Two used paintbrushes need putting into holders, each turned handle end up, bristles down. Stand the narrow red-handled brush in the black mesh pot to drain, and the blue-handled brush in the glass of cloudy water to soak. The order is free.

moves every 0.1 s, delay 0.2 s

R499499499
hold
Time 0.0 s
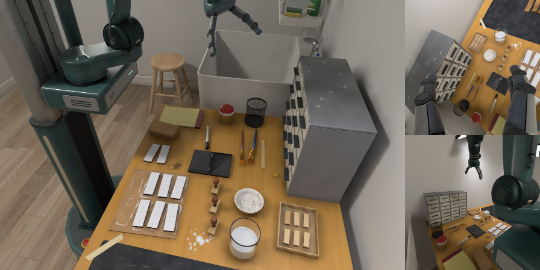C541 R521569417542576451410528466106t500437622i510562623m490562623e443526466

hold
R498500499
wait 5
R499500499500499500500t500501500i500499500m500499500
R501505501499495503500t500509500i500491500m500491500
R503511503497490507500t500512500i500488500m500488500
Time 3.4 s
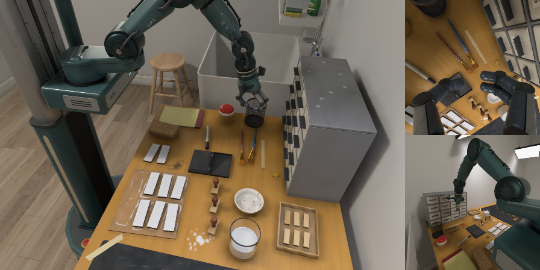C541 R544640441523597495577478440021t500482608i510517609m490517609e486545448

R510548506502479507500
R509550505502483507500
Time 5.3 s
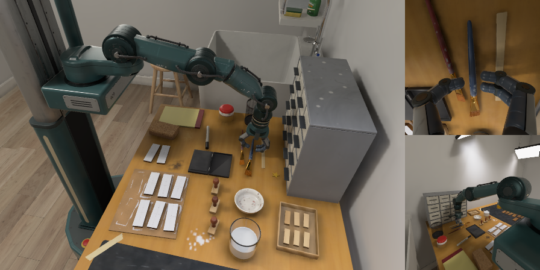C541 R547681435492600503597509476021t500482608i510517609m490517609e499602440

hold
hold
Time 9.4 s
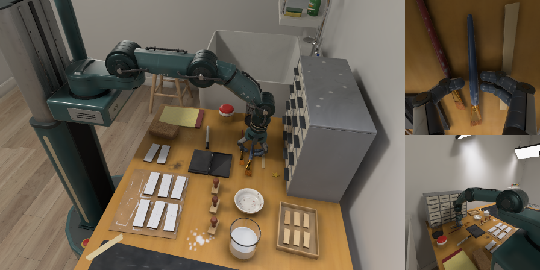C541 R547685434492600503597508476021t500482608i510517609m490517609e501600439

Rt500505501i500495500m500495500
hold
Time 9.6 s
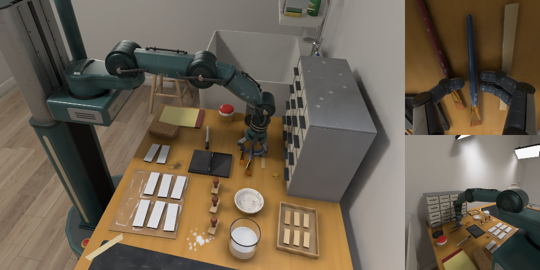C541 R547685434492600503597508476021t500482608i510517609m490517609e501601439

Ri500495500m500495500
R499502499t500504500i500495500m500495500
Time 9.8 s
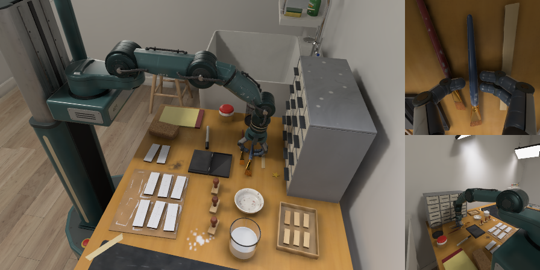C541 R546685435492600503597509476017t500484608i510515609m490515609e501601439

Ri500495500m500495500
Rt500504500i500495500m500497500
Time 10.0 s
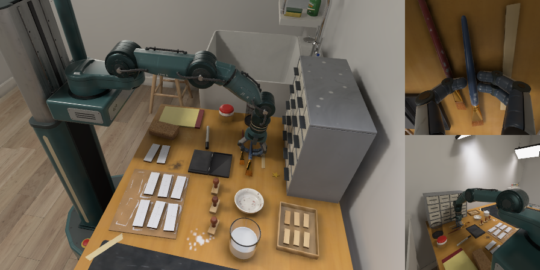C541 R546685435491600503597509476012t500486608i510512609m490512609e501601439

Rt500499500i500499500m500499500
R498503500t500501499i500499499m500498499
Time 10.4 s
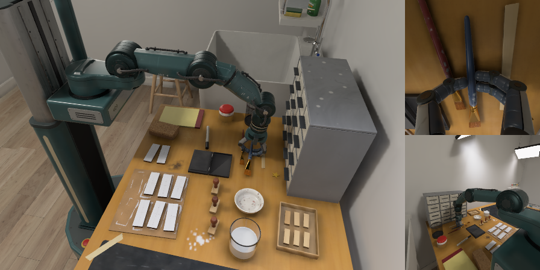C541 R547685434492600503597509476009t500487608i510509609m490510609e501601439

hold
Ri500496498m500495498
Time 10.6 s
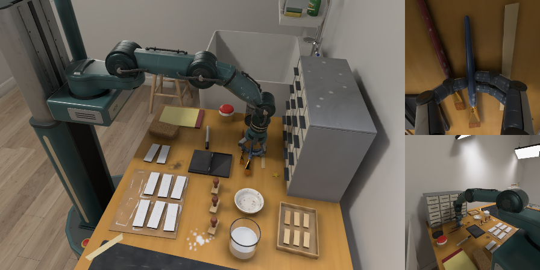C541 R547685435492600503597509476008t500487607i510509609m490510609e501601439

Rt500505499
hold
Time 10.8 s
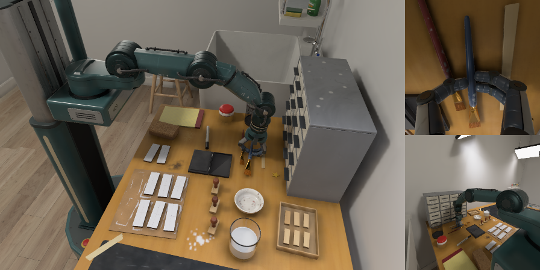C541 R547685435492600503597509476007t500488607i510509609m490510609e501601439

hold
R498495499
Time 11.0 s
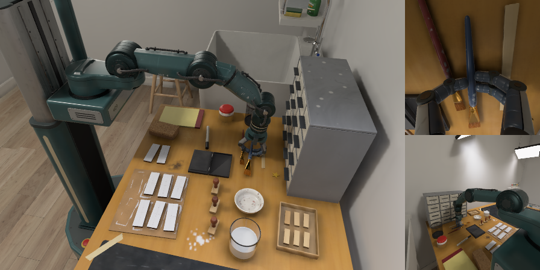C541 R547685435492600503597509476007t500488607i510509609m490510609e501601439

R498489499
R499480499
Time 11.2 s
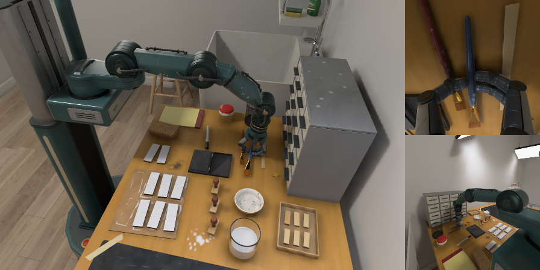C541 R546685435492600503597509476007t500488608i510509609m490510609e501601439

R498470497500501500500
R498458492502503499500
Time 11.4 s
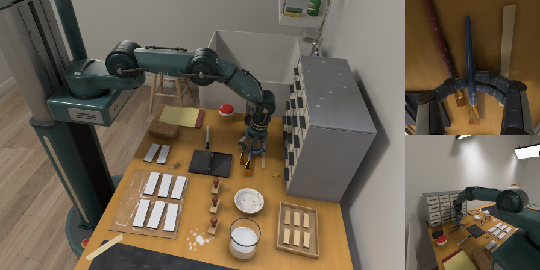C541 R547681434492600503597508476007t500488608i510509609m490510609e501596439

R497449486504506499500
R496447479506509498500
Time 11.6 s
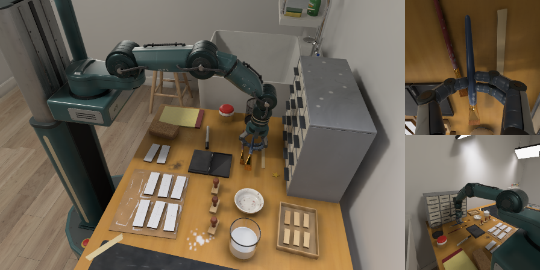C541 R546675434492600503596508475007t500488608i510509609m490510609e501592439

R496450472507511497500
R496455466509514496500
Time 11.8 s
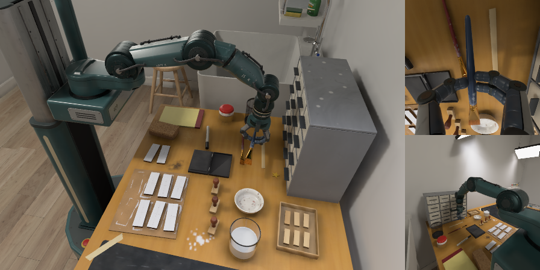C541 R546664430494600507595508470007t500488608i510509609m490510609e499584436

R496460463510516494500
R495466460511518493500
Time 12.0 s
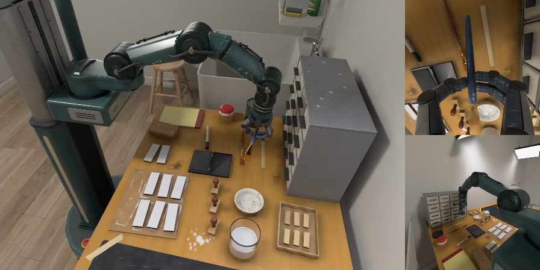C541 R546654424498599512592507462007t500488608i510509609m490510609e496576432

R495470459511518492500
R495474457511519491500
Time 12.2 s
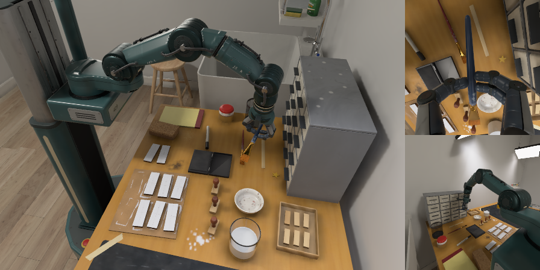C541 R545646416505598520587506451007t500488608i510509609m490510609e492572425

R495477457510519490500
R495481457509519489500
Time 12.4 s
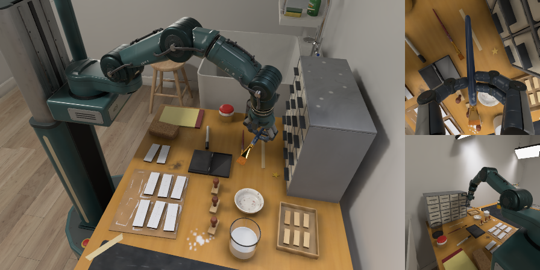C541 R545639408514595526580505440007t500488608i510509609m490510609e488569418

R495483457509519488500
R495485458509520488500
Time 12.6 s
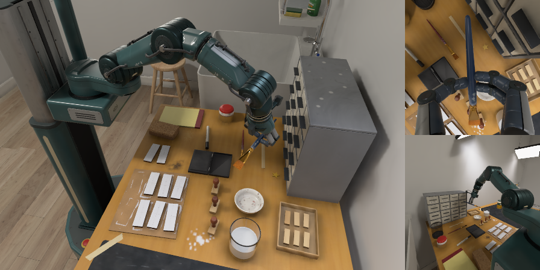C541 R544635398525592530571504430007t500488608i510509609m490510609e484567412

R495487458508520487500
R495490458506519486500
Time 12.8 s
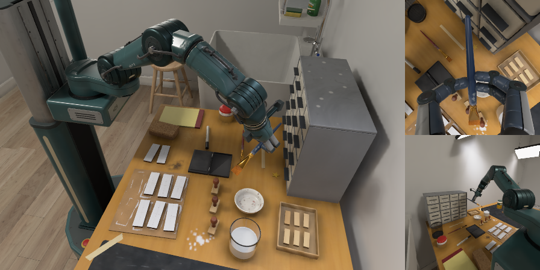C541 R543631389537587532560503420007t500488608i510509609m490510609e479566406

R495491459505520485500
R495493460505520485500
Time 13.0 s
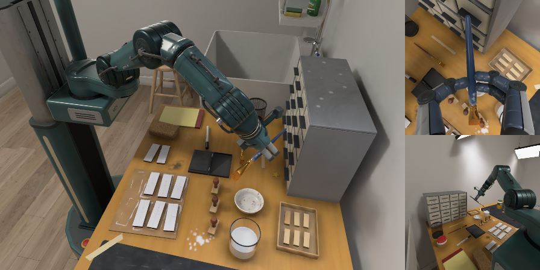C541 R543629380550581530548503412007t500488608i510509609m490510609e475565402

R495495459504519485500
R496497459502519484500
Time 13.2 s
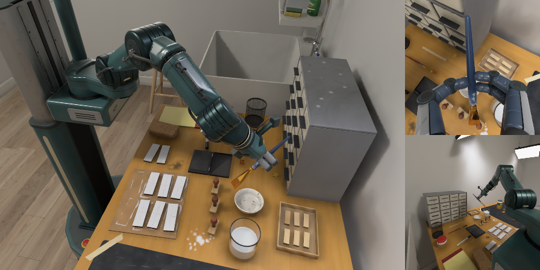C541 R542627369566572523532502405007t500488608i510509609m490510609e470564396

R496499459501519483500t500505496
R496502460501519483500
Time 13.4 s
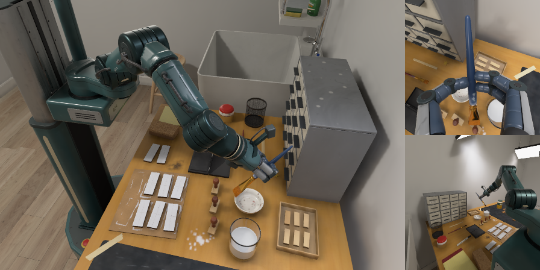C541 R542626362573566517522501402007t500488608i510509609m490510609e468565395

R496505462500518484500
R496508469499514487500
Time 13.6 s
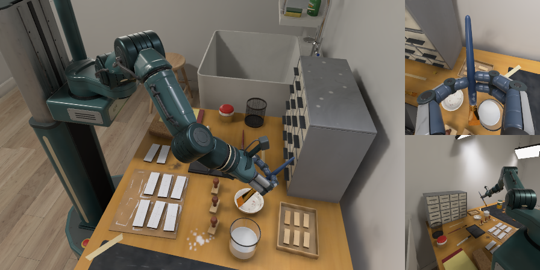C541 R541626353583556507508500400007t500488608i510509609m490510609e466566392

R497508478499509491500
R498504489499505495500
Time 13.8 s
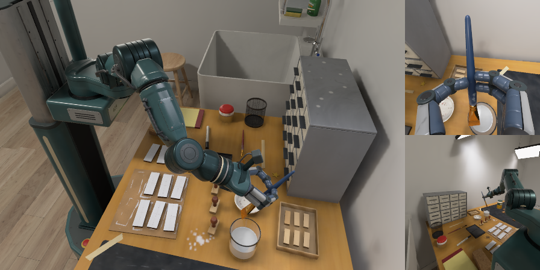C541 R540627344588546496495500400007t500488607i510509609m490510609e465569389

R499501497
hold
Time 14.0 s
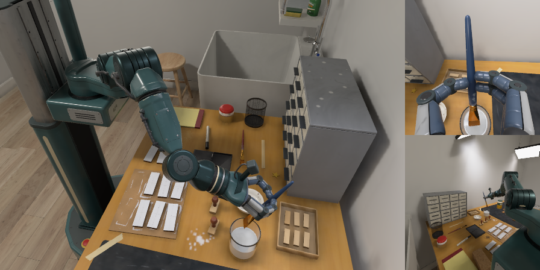C541 R540629340591541491490500400007t500488607i510509609m490510609e465573387

hold
hold
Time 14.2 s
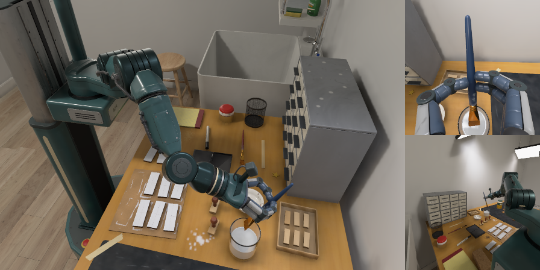C541 R540629340591541490489500401007t500488607i510509609m490510609e465574387

hold
R499498502
hold
R499498502
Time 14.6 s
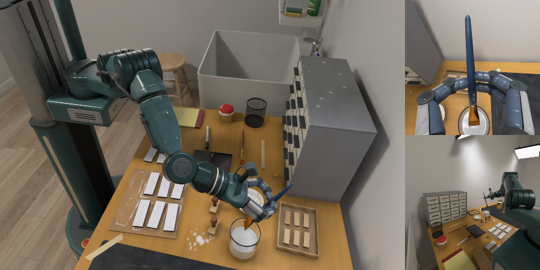C541 R540629340591541490489500401007t500488607i510509609m490510609e465574387

hold
hold
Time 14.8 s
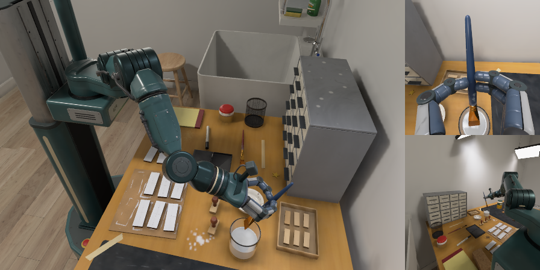C541 R540629340591541490489500401007t500488607i510509609m490510609e465574387

hold
R500507500
R499517500
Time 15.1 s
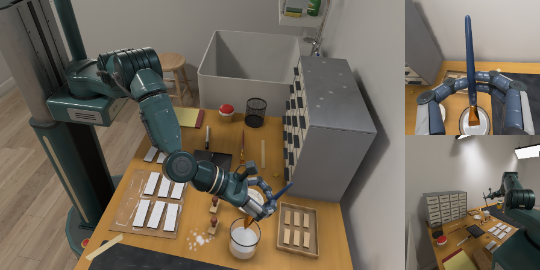C541 R540629340591541490489500401007t500488607i510509609m490510609e465573388

R498526500
R496531500
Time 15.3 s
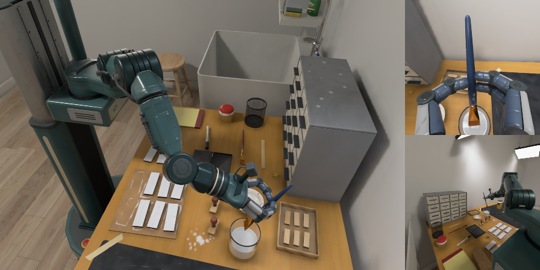C541 R540631340591541490489500401007t500488607i510509609m490510609e465574387

R495534501
R494533501
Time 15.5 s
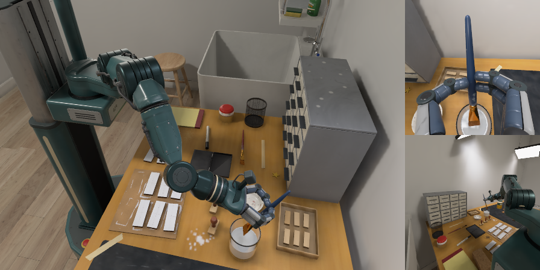C541 R540637340591541490489500401007t500488607i510509609m490510609e466578386

R495528501
R496520501
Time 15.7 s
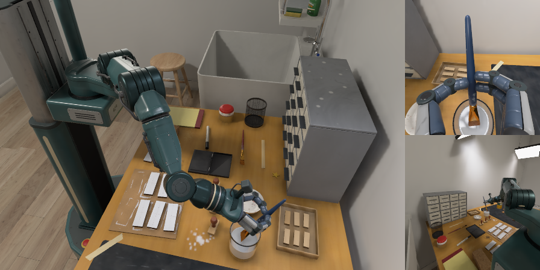C541 R539645340591541490489500401007t500488607i510509609m490510609e466583384

R497513501
R497509501t500503499i500497499m500496498
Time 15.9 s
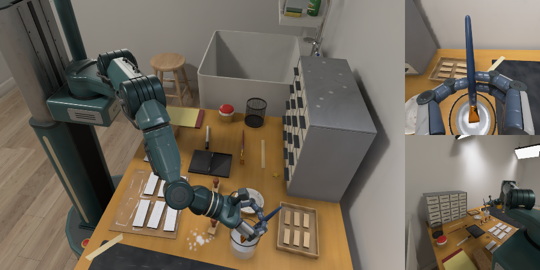C541 R538651340591541490489500401007t500488607i510509609m490510609e466588383

R498506501t500501499i500499499m500498499
R499502501t500499500i500501500m500501500
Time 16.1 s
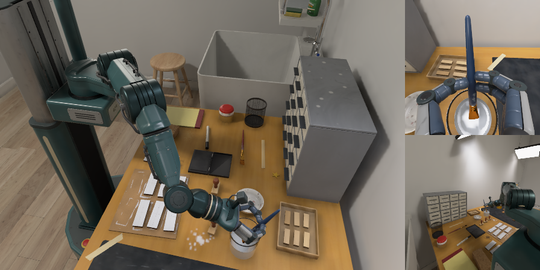C541 R537653340591541490489500401007t500488607i510509609m490510609e466590383

Rt500498500i500502500m500502500
Rt500497500i500503500m500504500
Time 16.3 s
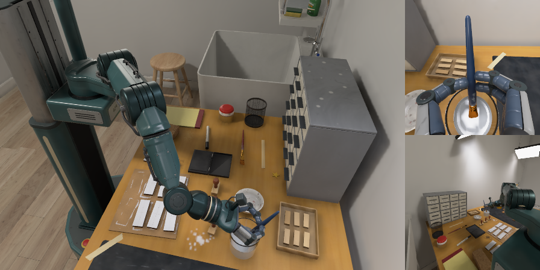C541 R537655340591541490489500401008t500487608i510509609m490510609e466591382

Rt500496500i500505500m500505500
Rt500496500i500507500m500506500
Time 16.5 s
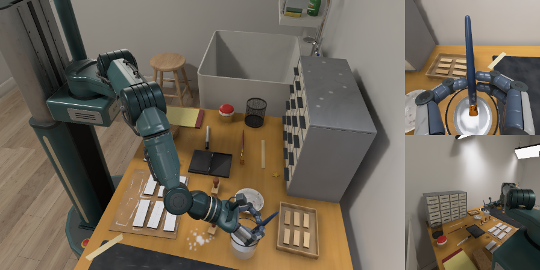C541 R537655340591541490489500401010t500486608i510511609m490511610e466592382

hold
hold
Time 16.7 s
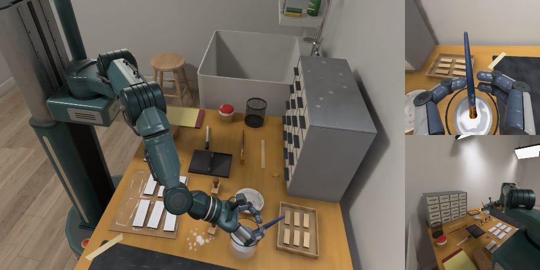C541 R537655340591541490489500401016t500484608i510513609m490514610e466592382

hold
R498498501
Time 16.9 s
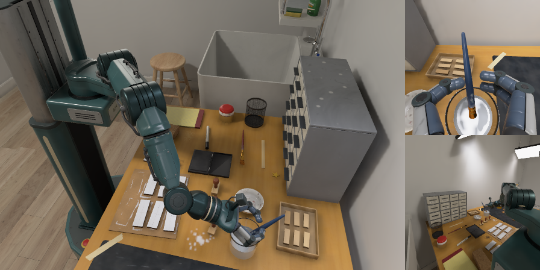C541 R537655340591541490489500401020t500482608i510517609m490517610e466592383

R489491500
R481481500500499500500
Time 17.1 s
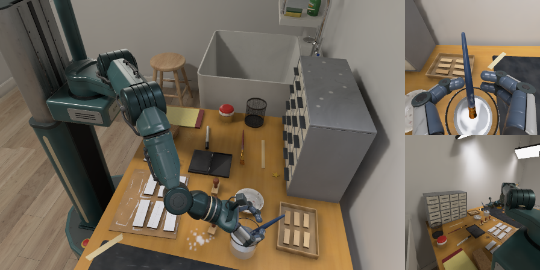C541 R537655340591541490489500401021t500482608i510518609m490517610e466592383

R478467509501495501500
R482457522501491503500
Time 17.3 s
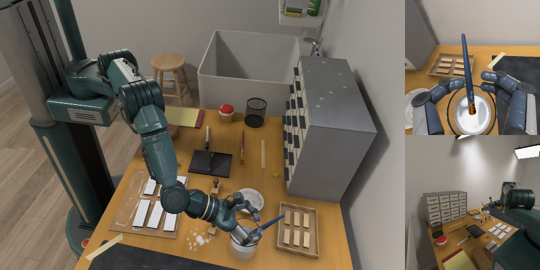C541 R535652340591541490489500401022t500482608i510518609m490518610e465590382

R494460538501486506500
R506468550502482509500t500502500i500499499m500499499
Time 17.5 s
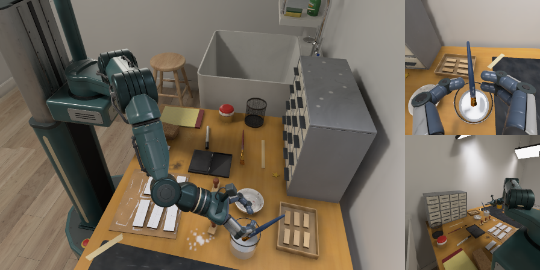C541 R530645342591542494493500400022t500482608i510518609m490518610e462583383

R513478558501480511500t500504499i500498499m500497499
R514486561500480512500t500501500i500499500m500499500
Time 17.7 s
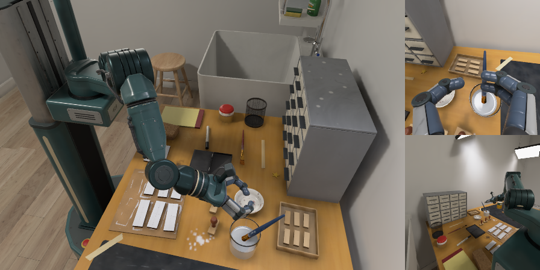C541 R530637351589546504504501400022t500482608i510518609m490518610e461573387

R512492563499479513500t500502500i500499500m500499500
R510495563497479514500t500503499i500497499m500497499
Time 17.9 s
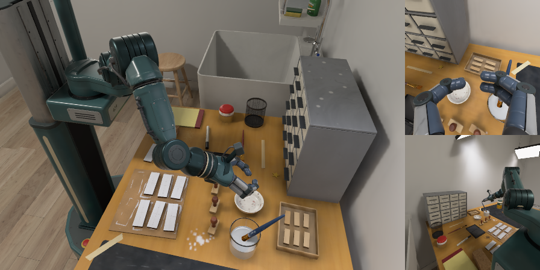C541 R533633367581555519522502402018t500484607i510517609m490516609e465564395

R508498563494479515500t500499501i500499500m500499500
R505501562492478516500
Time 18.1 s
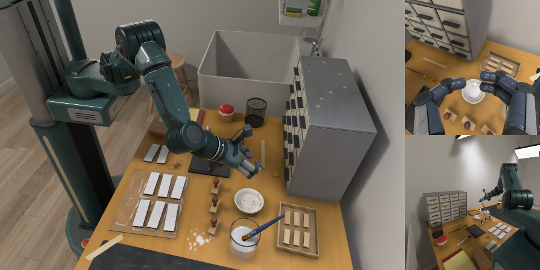C541 R535632377574561528532503405017t500484608i510516609m490516609e466563398

R502503561490478516500t500498501m500501501
R500505560488478515500m500501500
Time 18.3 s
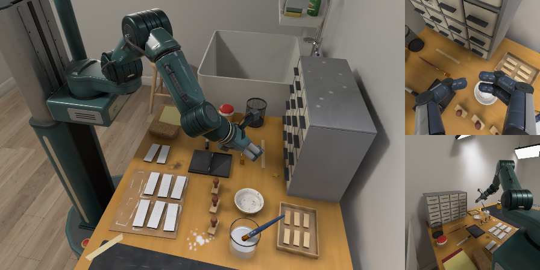C541 R536632391562571534546503411016t500485608i510515609m490515609e469559405

R499506558485477514500
R499507556483476512500
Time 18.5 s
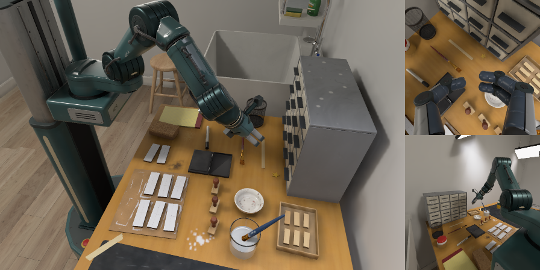C541 R537633404547580537559502420017t500484608i510515609m490515609e473556412

R500508553481476509500
R502509550480476507500
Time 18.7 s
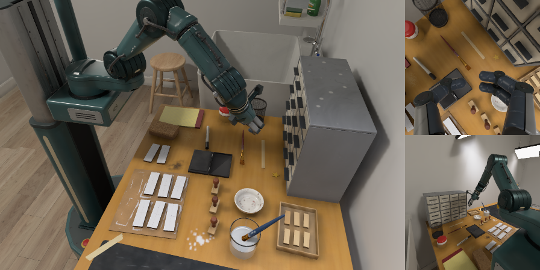C541 R536635416532588534572500431017t500484608i510515609m490515609e476555421

R505513549479476505500
R508520548480476503500
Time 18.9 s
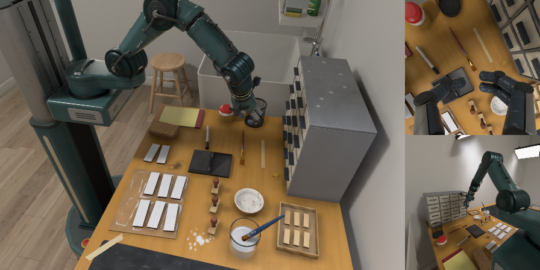C541 R536637427522594526584496445017t500484608i510515609m490516609e478554430

R510533543483478503500
R510544535487482503500
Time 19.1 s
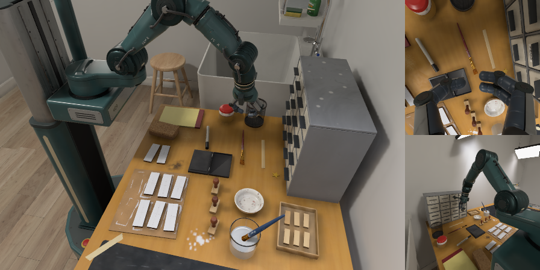C541 R538640438515598514592492462017t500484608i510515609m490516609e481554439

R506554522493488505500
R501556510497494506500
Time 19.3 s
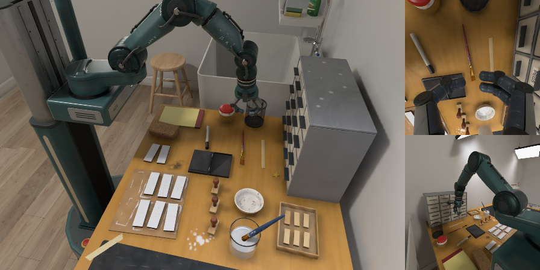C541 R540649446511599505597491478018t500484608i510515609m490516609e486557447

R497548503499498506500
R496534500500500504500
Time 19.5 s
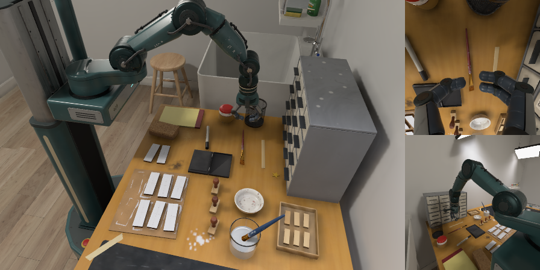C541 R542661450506600501599494486018t500484608i510515609m490516609e492565452

R497518499500500502500
R498505499
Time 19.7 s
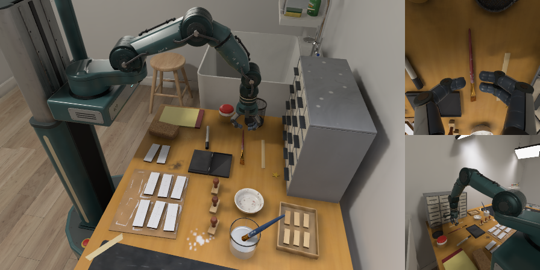C541 R541672451501600500599499487018t500484608i510515609m490516609e497576452

hold
hold
